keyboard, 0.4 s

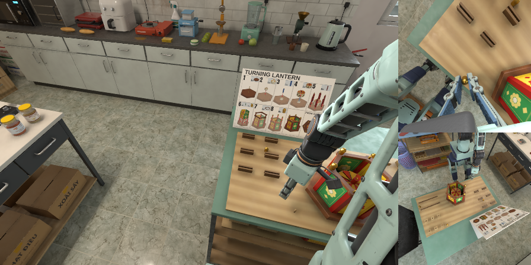R 289 592 317, -1 100 0, 70 0 72, 17. Base. Camera 720, 0 71 71, 100 0 0

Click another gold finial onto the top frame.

> d91 r66 s14 x8
